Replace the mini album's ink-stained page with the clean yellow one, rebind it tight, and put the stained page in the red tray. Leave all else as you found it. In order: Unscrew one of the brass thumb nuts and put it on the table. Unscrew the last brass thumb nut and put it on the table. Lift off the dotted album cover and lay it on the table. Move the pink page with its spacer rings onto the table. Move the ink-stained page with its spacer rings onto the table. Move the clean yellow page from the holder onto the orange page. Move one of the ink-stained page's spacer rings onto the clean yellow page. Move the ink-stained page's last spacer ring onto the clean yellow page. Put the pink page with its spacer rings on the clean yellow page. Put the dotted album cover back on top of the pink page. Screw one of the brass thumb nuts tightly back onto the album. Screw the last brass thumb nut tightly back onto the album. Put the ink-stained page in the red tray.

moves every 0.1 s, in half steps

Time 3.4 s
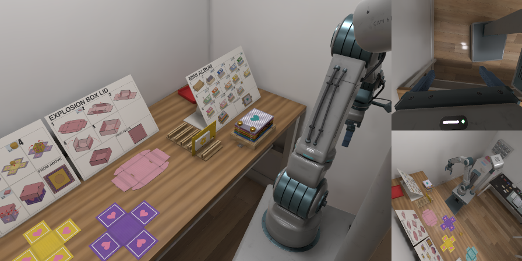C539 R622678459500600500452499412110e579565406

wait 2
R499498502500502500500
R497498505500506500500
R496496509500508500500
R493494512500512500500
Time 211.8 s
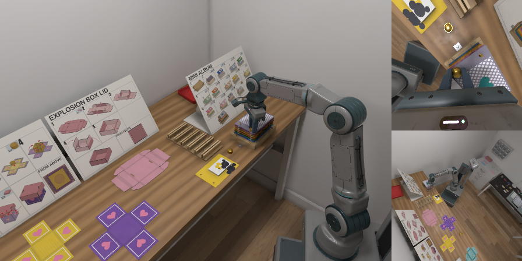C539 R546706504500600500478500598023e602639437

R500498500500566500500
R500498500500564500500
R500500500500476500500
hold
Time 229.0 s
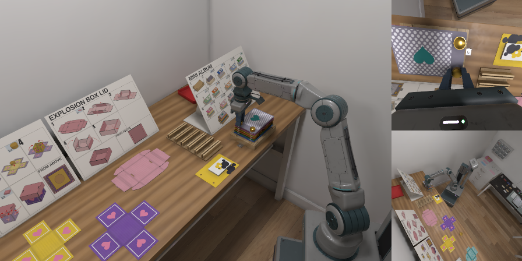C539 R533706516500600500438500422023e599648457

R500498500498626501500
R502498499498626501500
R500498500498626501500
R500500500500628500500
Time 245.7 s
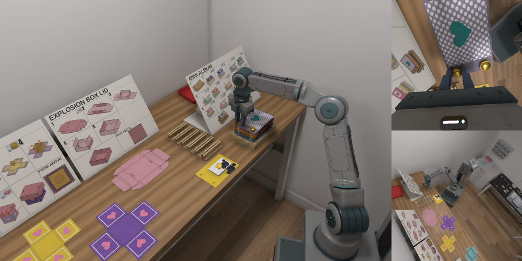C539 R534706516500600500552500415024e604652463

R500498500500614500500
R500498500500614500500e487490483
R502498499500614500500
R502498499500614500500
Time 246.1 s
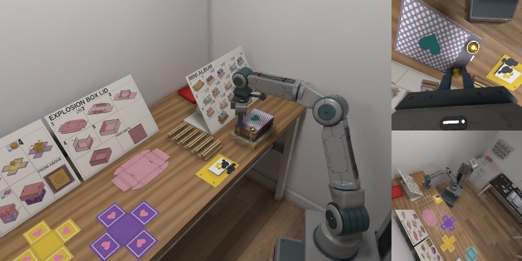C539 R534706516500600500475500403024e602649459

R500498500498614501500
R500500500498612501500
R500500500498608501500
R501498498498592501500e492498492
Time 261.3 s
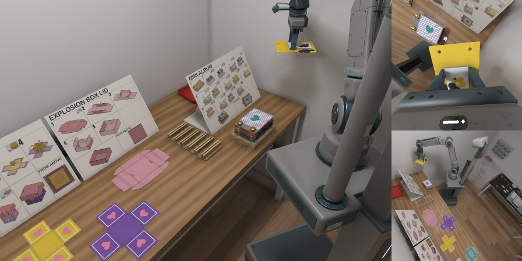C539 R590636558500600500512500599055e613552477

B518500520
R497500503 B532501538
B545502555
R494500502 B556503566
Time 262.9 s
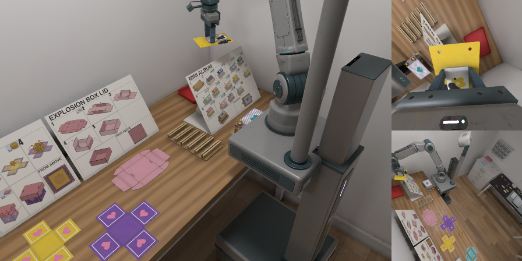C539 R503636583500600500468500595055e558552520

R500500500
hold
hold
R499502502
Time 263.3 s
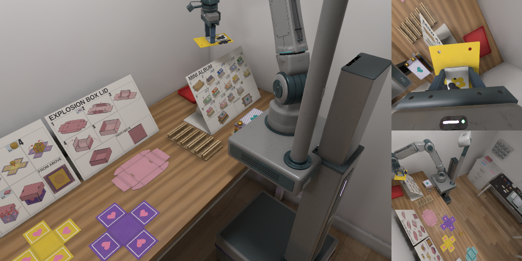C539 R503636584500600500469500595055e558552520

R494506510500496500500
R488514524500492500500
R474532547500486500500
R463546568500478500500
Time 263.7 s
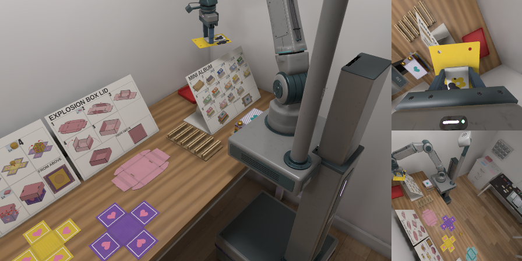C539 R501639588500600500464500593055e556555525

R454560588500472500500
R450566595502470499500
R451578586502472499500
R458588572502476499500
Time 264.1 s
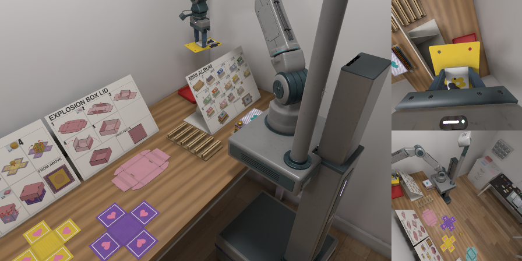C539 R491652606501600499446501584055e547570543

R469604554502484501500e472580562
R480616539502488501500
R489618526502492501500
R490610517502494499500
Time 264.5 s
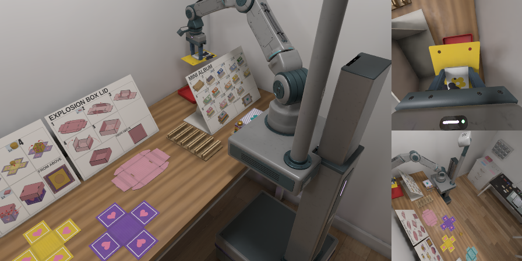C539 R486674615500600500438500579055e542586553

R494602510500496500500
R497596505
R499596502e492550523
R498598501e491554521
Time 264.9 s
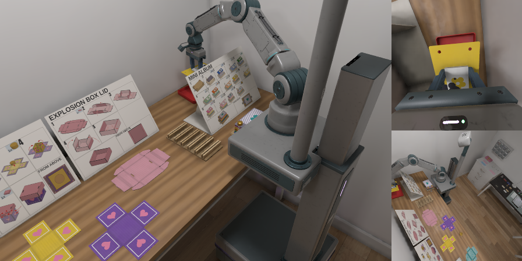C539 R485695616500600500437501578055e538597558

R500594500e491552519
R500580500e487546514
R500554500e491530507
R502534499e497520505
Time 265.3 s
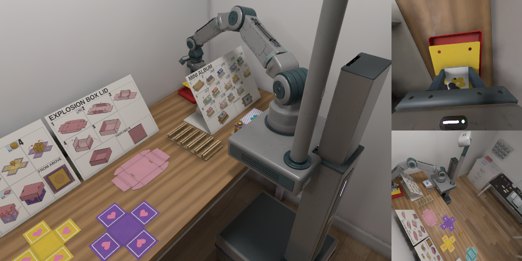C539 R485711616500600500437501578055e536606562

R502514499e501508504
hold
hold
R499500498
hold
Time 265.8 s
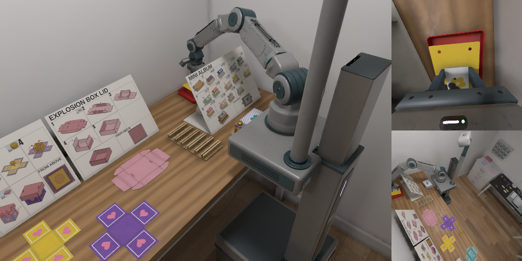C539 R485713616500600500437500578055e536607562

hold
hold
R498510501500498500500
R496522501
R494536500502498499500
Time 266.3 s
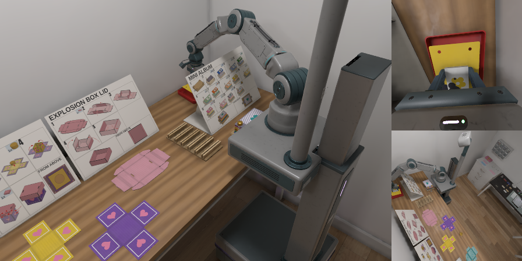C539 R485716616500600500436500577055e536609562

R492542500502496499500
R494544502
R498544501
R500532500
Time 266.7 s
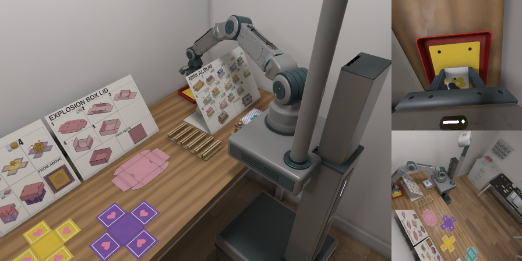C539 R484725616500600500435500576055e533615563

R499522498
R500510500
R502504499500500500513
hold
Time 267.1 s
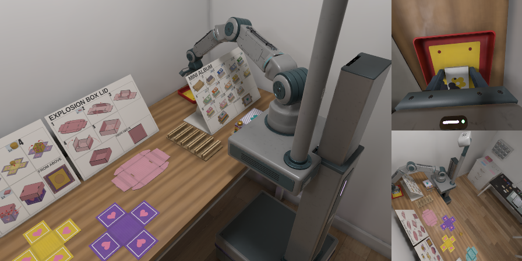C539 R484726616500600500435500576064e533617563

hold
hold
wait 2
R500488500
R498470501
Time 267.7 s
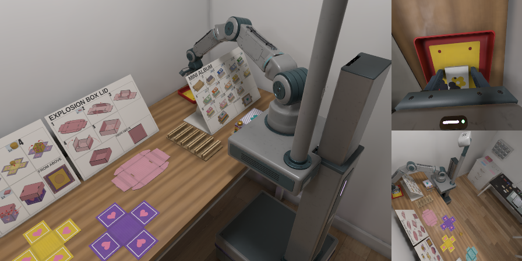C539 R484725616500600500435500576068e533617563

R498440501
R500416500e516444491
R500396500e522434488
R502388499500500500540
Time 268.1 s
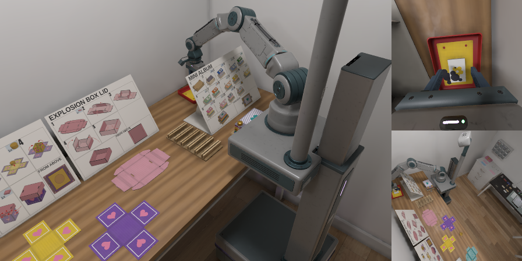C539 R484708616500600501435499576069e536606561

R500384500498500501540
R500392500498500501527
R500418500
R500448500
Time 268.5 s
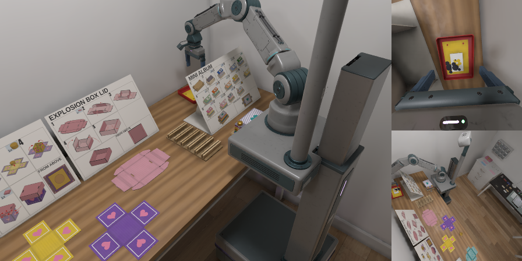C539 R484688616500600500435500576110e539594557

R500476500
hold
hold
R499500498
hold
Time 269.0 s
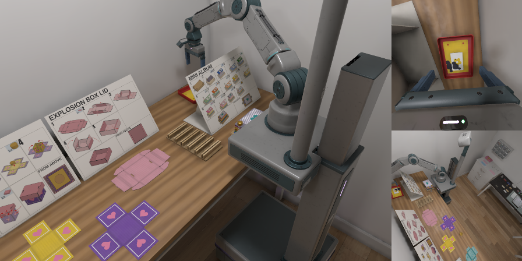C539 R484687616500600500435500576110e539593557

hold
hold
hold
hold
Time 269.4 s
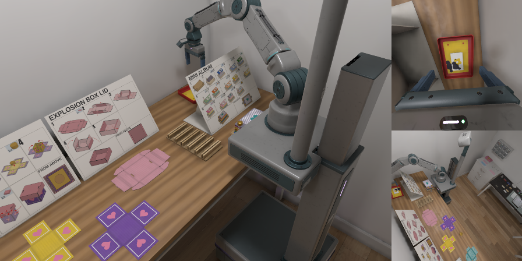C539 R484686616500600500435500576110e539593557

hold
hold
hold
hold
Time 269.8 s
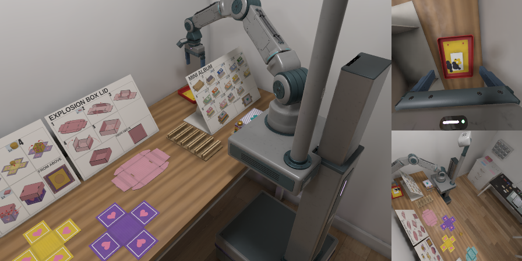C539 R484686616500600500435500576110e539593557

done
